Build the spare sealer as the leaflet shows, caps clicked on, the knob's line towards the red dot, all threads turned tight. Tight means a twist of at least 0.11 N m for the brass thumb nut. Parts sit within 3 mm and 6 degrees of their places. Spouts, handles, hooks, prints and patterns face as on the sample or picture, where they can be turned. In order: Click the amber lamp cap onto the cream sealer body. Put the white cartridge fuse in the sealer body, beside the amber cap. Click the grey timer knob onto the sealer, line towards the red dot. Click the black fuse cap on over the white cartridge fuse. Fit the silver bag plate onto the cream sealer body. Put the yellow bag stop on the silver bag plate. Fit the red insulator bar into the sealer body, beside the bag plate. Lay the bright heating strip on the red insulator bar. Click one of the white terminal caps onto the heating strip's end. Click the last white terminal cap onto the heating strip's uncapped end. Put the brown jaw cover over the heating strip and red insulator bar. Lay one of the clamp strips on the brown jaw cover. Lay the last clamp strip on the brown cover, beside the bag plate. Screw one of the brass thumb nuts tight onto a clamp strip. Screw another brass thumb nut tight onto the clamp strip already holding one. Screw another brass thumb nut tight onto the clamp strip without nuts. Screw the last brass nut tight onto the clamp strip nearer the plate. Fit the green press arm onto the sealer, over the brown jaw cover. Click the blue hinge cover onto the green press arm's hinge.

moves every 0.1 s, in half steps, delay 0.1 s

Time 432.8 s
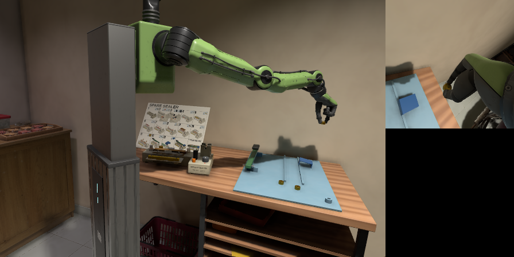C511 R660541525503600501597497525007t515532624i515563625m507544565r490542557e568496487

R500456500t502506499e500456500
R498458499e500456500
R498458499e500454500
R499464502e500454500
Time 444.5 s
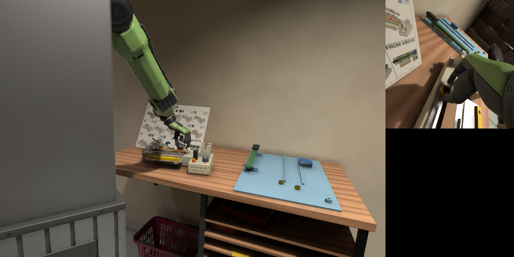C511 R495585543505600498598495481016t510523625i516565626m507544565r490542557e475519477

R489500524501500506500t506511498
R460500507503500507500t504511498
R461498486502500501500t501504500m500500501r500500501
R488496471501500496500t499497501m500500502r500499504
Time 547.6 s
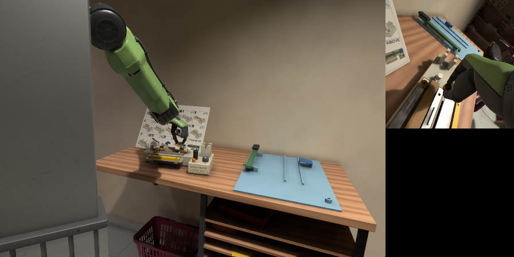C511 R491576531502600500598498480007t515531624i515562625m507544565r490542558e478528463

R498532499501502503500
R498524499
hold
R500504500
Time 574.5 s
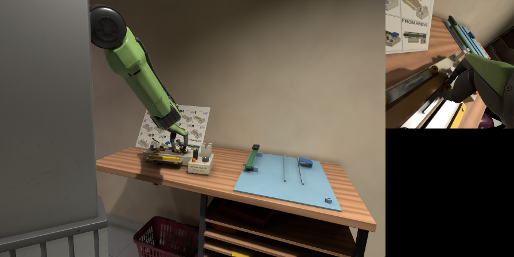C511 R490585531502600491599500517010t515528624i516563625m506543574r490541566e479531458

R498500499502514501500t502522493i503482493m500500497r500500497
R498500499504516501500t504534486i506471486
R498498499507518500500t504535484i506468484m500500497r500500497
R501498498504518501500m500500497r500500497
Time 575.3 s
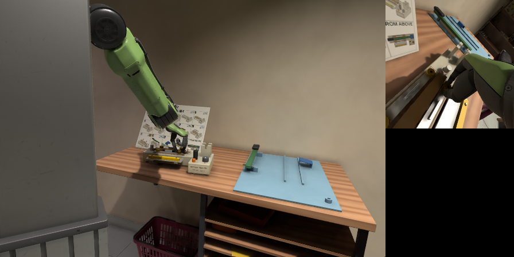C511 R490585531500600496600500494005t513532624i516561624m507544568r490541560e477531460

R499498497504516501500
R499498497503516499500t507534484m500500497r500501497
R499498497503518499500
R499498497503520499500
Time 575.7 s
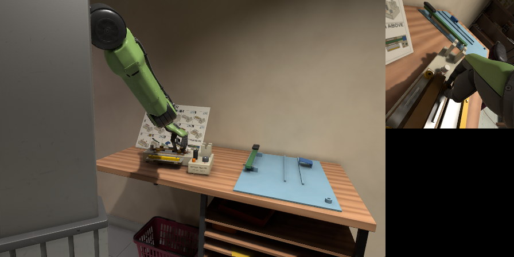C511 R490585531500600499598500482005t512533623i517561624m507544565r490542557e476530462

R499498497503518499500t509534484m500501498r500501499
R499498497500518500500
R499498497500518500500
R499498497500518500500
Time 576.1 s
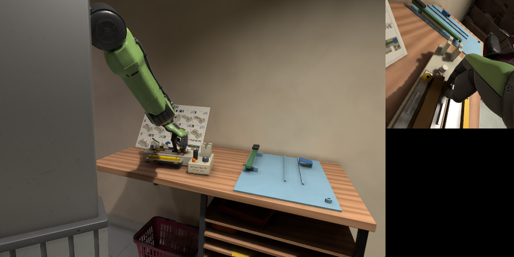C511 R491585531500600500595500469005t511533623i517560624m507545563r490543556e474529464

R499498497500518500500t512534483
R499498497500518500500
R498498499500518500500
R498498499500520500500
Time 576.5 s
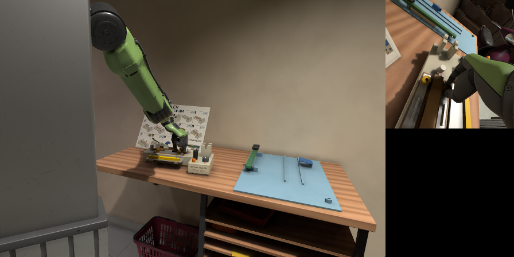C511 R491585531500600501591500458005t511532623i517560624m507545562r490543556e472528467

R498498499497520501500
R499498497497518501500t514534483
R499498497498518499500
R498498499500518500500
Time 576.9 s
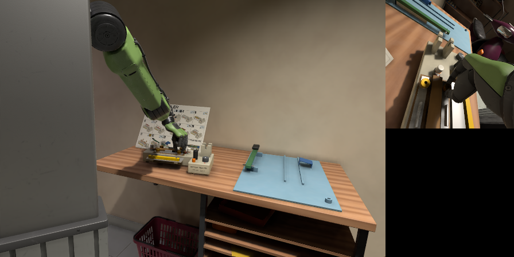C511 R491585531500600499584500446005t511532623i517560624m507545562r490543556e469525471

R498498499499518502500
hold
hold
R498498499500502500500t515535483i505471485
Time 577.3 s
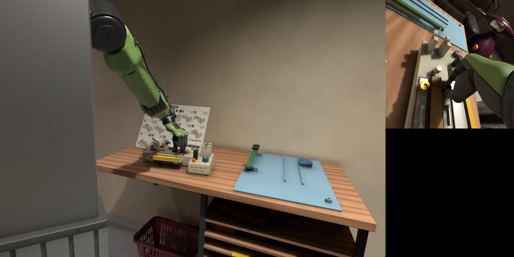C511 R490585531499600499579500439005t512533623i517560624m507545562r490543556e467522474

hold
hold
hold
hold
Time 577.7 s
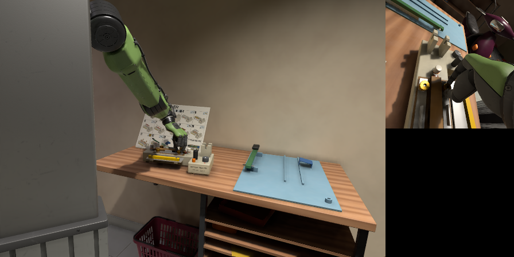C511 R490585531499600499579500438005t514532624i516560624m507545562r490543556e467522475

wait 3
Rt507519493i502485494
Rt500499500i500499500
Rt500498500i500501500
Rt500497500i500502500
Rt501498500i500503500
Ri500502500
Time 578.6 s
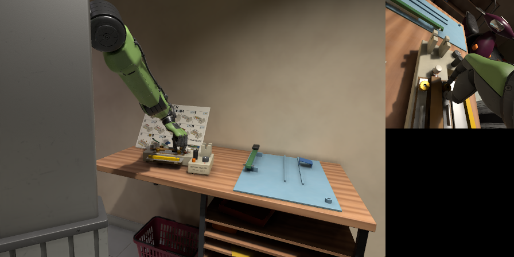C511 R490585531499600499579500438010t513529624i516563625m507545562r490543556e467522475

hold
Rt501498500m500499504r500499503
R500500500500488500500m500498507r500498506
R500498500503466499500i500501501m500498507r500497507
R500496500503448499500t501500501m500500503r500499506
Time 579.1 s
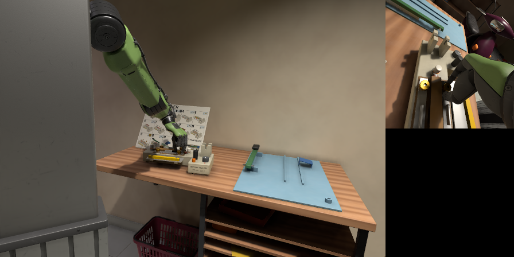C511 R490585531499600499580500440012t514527624i516565625m507543566r490542558e467523474

R500498500502442501500m500500502r500500504
R500500500497442501500i500501500m500500502r500500503
R499500502493442500500
R499500504490442501500m500500502
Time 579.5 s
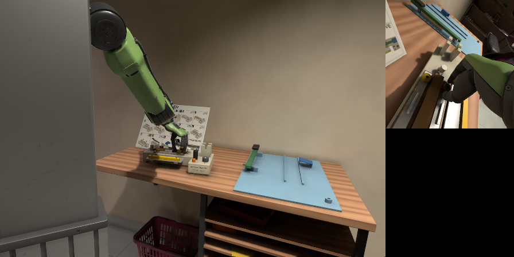C511 R490585531500600499597500475012t515527625i516566626m507542570r490540565e474529464

R498502506488442500500m499500502
R498504503488454500500
R499502502494476498500m500501502
hold
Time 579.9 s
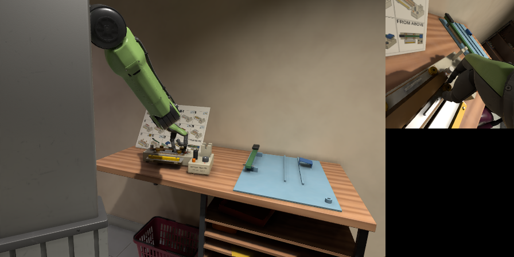C511 R490585531502600491599500514013t515527625i516567626m506542573r490540566e479531458

R499500502500500500500
hold
hold
Ri499499500
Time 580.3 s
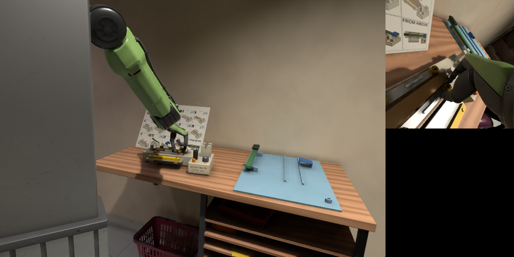C511 R490585531502600490599500517013t515527625i515567626m507543574r490540566e479531458

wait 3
Rt500506500i501494500
hold
Rt500506500i501494500
Rt500502499i500497499
Rt501516495i502484495m500500499r500500499
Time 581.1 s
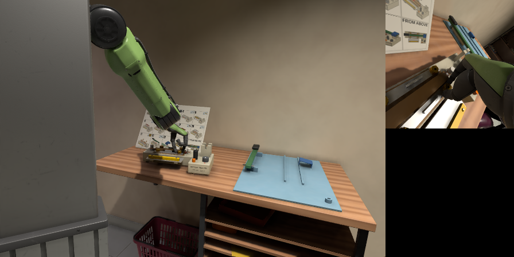C511 R490585531502600490599500517006t515532625i515561626m507543573r490540565e479531458

Rt503529488i505472487m500500497r500500497
Rt505537482i508464481
R498500499i507465481m500500497r500500497
Rt504537482m500500497r500500497
R500500500m500500497
Rm500500497r500501497
hold
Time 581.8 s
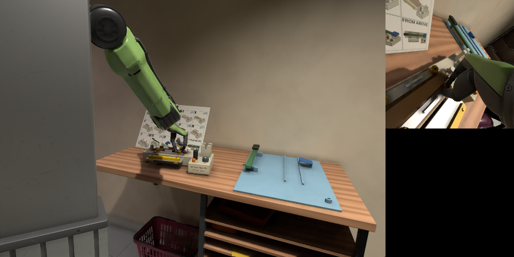C511 R490585531502600490599500517004t515533624i516561625m507544569r490540561e479531458

R500500500502504501500i507465481m500500497r500501497
R500500500504510501500
R500500500504516501500m500500497r500501498
R501500498504518501500
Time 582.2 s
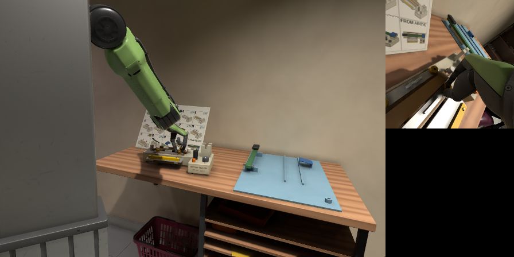C511 R490585531501600492599500514005t515533624i516561625m507544566r490541557e479531458

R499500497504518501500
R499500497504518501500t507536482m500501499r500501499
R499500497504518501500
R499500497504518501500
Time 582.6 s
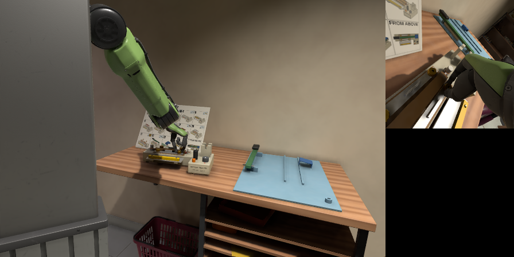C511 R490585531500600495600500501005t513533624i516561625m507544564r490542556e478531460

R499500497504518501500
R499500497503518499500
R498500496503518499500
R498500496503518499500t511537482
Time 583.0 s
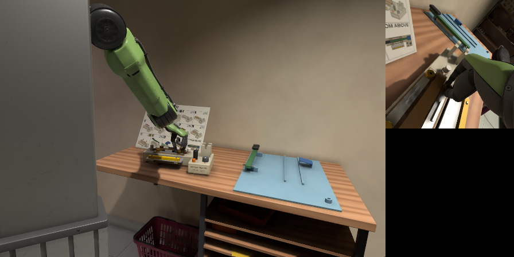C511 R490585531500600498599500488005t511533624i516560625m507545563r490543556e476530461

R498500496503520499500
R499500494500520500500
R498500496500518500500
R498500496500518500500t514537482i506466482
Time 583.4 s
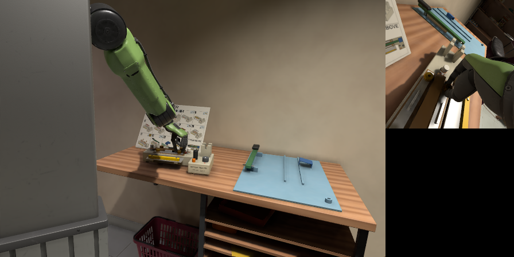C511 R490585531500600500597500475004t510533624i517560625m507545563r490543556e474530463

R499500494500520500500
R498500496500520500500
R496500495498520499500t517537481i506467482
R496500495497518501500
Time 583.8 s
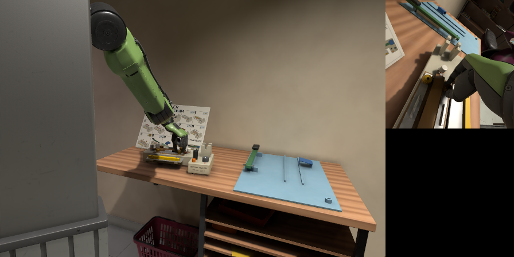C511 R491585531500600501593501463004t508533624i517560625m507545563r490543556e472528466

R496500495497518501500
R496500495498520499500
R496500495498520499500t519538481
R496500495497520501500
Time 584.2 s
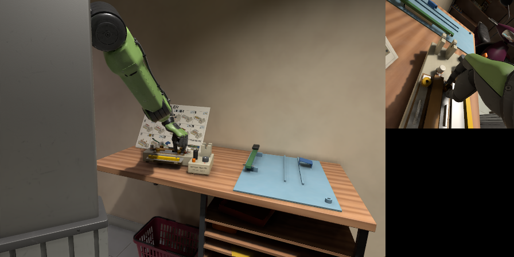C511 R491585531500600500588500452004t508533624i517559625m507545563r490543556e470526470

R496500495497520501500
R495500497497520501500
R495500497497516501500t521539480i506468483
hold
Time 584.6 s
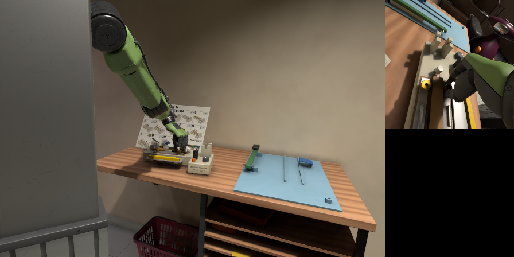C511 R491585531500600500581500441005t509532624i517559625m507545563r490543556e467523474

R493500493t515538480
hold
hold
Rt508520493i502483494
Rt500499500i500499500
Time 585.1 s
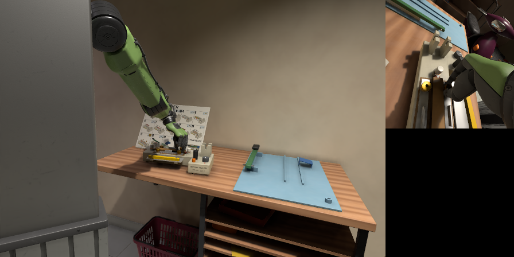C511 R491585532499600499579500439004t514533624i517559625m507545563r490543556e467522475

Rt500498500i500501500
Rt500498500i499502500
Rt500498499i500502499
Rt500495500i500504500m500499503r500499502
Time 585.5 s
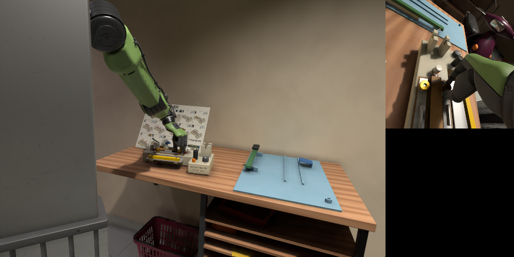C511 R490585530499600499579500438009t515529624i516563626m507545563r490543556e466522475

Rt500496500i499505500m500500506r500498506
Rt500498500m499499507r500497507
Ri499501500m499500506r500498506
Rm500500505r500500504
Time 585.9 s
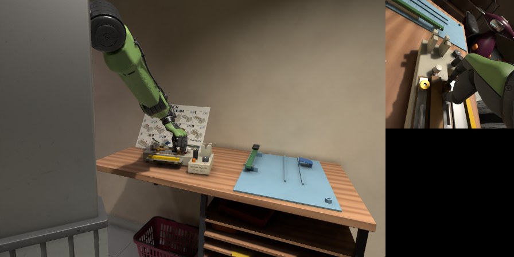C511 R490585531499600499579500438015t514526624i516568626m506544570r490540562e466522475

R502498501501488498500t501501500m500500502r500500503
R502498501503466499500m500500502
R501498498503448499500
R501498498500442500500
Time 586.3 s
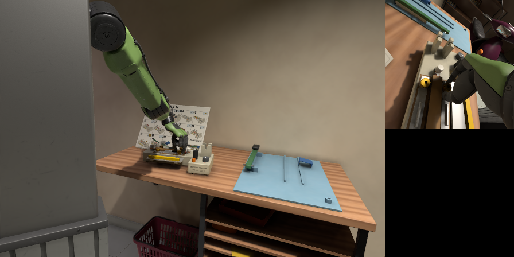C511 R490585531500600500587500451014t515527624i515567625m506543573r490540566e469525471

R500498500497442501500m500500501
R498500503494442501500
R497502505490442501500
R499502504486442500500
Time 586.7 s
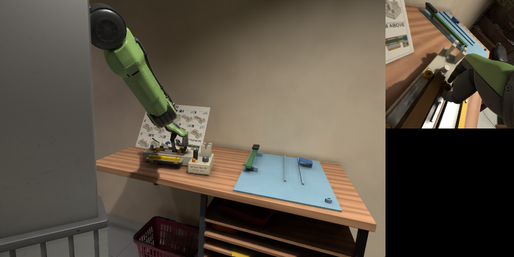C511 R490585531500600497600500491013t515527624i515567625m506543574r490540566e476530462

R498502503488454500500
R499502502
R499502502500494500500
R500500500500500500500
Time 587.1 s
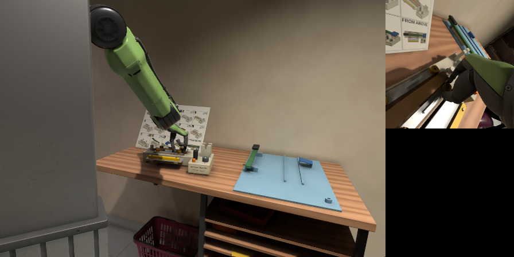C511 R490585531502600491599500517013t515527624i515567625m506543574r490540566e479531458

hold
Rt500504500i500495500
hold
Ri500495500
Rt499499500i500494500
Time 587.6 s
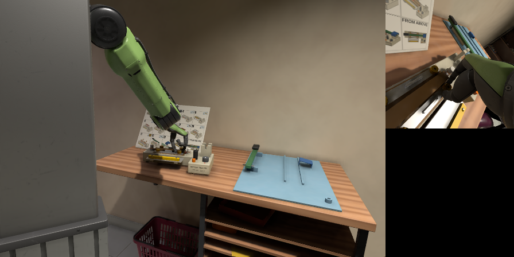C511 R490585531502600490599500517009t515530624i515564626m506543574r490540566e479531458

Rt500506499i501492498
Rt502521493i504479492m500500497r500501498
R500500500500504500500t504533486i507468484r500500497
R498500499503510499500t504535483i506466481m500500497r500500497
R499498497504516501500t503529488i505472487m500500497r500500497
R499498497504518501500t502521493i504479492m500500497r500500497
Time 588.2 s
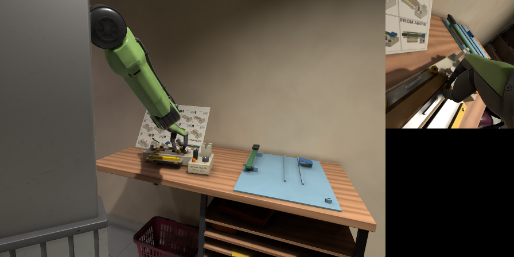C511 R491586531501600491599500514005t516532624i516560625m506543571r490540563e479531459

R500498500504518501500t501516495i503484494m500500497
R498500499504518501500t502517495i503483494m500500497r500501497
R498500499504518501500t502518494i502482493m500500497
R498500499504518501500t503519494i502481493m500500497r500501497
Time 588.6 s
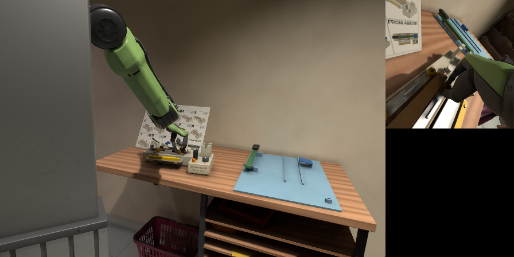C511 R491585531500600494600500501006t515531624i517561625m507544568r490540560e478531460

R499500497506518499500t503520493i502481492m500500497
R499498497506518499500t505520493i503480492r500501498
R499498497503518499500t506523492i504478491m500501498
R498498499503518499500t507527489i505475489r500501499
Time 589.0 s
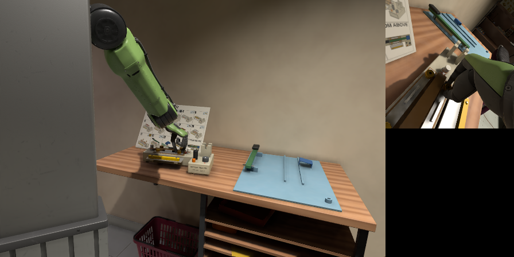C511 R491585531500600498599500488006t513531624i516560625m507544564r490542557e476531461

R498498499503518499500t507530487i505472487
R498498499503518499500t508533485i506469485r500501500
R499498497500518500500t509536483i507467482
R499498497500518500500t510535483
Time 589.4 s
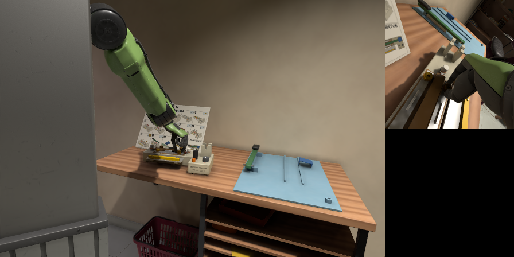C511 R491585531500600500597500475005t512532624i516560625m507545563r490543556e474530463

R498500499500518500500
R497498498500518500500t512536483
R498498496500518500500
R497498498500520500500
